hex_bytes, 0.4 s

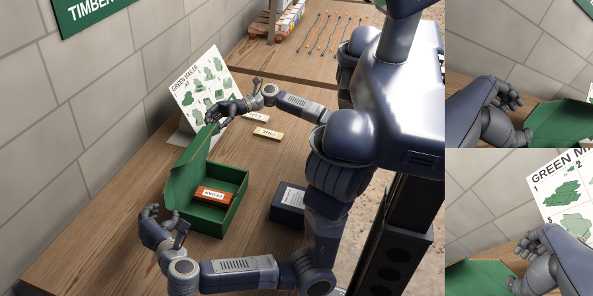R -33 735 1045, -49 30 -82, -86 -3 50, 36, tips 15 22 124, 21 73 125, 4 73 125, -12 73 121, -28 75 109. L -158 732 640, 17 33 93, 97 13 -23, 37, tips 15 -21 124, 21 -73 125, 4 -73 125, -12 -73 122, -27 -75 109. Base. Camera 1767, -1 63 78, 100 1 0

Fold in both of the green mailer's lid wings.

800800800800800800A0180080080080080080080080080080080080080080080081374B8CC82E8547019D7800800800800800800800800800800800800800800800800800800
